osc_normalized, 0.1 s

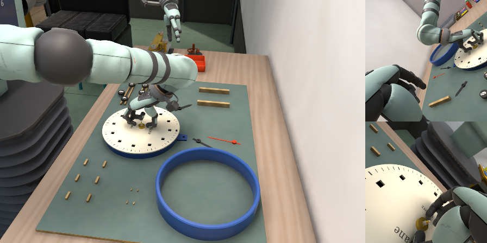R 446 7 32, -1 0 -100, -100 3 1, 15, tips 14 20 90, 14 59 92, 6 36 61. L 491 310 171, 15 -27 -95, -45 84 -31, 48, tips 13 2 104, 13 -80 105, 5 -36 62. Base. Camera 621 -597 520, -8 79 -60, 99 12 3

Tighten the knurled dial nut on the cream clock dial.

[0.000, 0.000, 0.000, 0.000, 0.000, 0.000, 0.63, 0.000, 0.000, 0.000, 0.000, 0.000, 0.000, 0.000, 0.000, 0.000, 0.000, 0.000, 0.000, 0.000, 0.000, 0.000, -0.18, 0.000, 0.000, 0.000, 0.000, 0.000, 0.000, 0.000, 0.000, 0.000, 0.000, 0.000, 0.000]
